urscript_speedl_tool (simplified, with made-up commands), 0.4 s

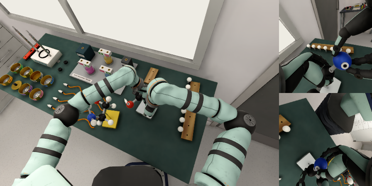R -29 649 269, 0 82 58, -53 49 -69, 26, tips 12 19 104, 26 57 105, 4 58 104. L -35 703 311, -1 86 -51, -86 -26 -44, 30, tips 9 -19 103, 20 -62 105, 4 -63 106. Base. Camera 850, -11 88 46, 99 13 0

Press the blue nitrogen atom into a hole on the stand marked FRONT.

right: speedl(in_tool([0.000, 0.000, 0.008, 0.01, 0.02, 0.02]), a=5)
right: rq_move(216)
right: set_thumb([-0.008, -0.036, 0.023])
right: set_index([0.001, 0.027, 0.015])
right: set_middle([-0.002, 0.013, 0.007])
left: speedl(in_tool([0.001, -0.001, 0.002, 0.02, 0.02, -0.03]), a=5)
left: rq_move(206)
left: set_thumb([0.002, 0.017, 0.013])
left: set_index([-0.001, -0.014, 0.007])
left: set_middle([-0.001, -0.003, 0.002])
set_base([0.000, 0.000, 0.000])
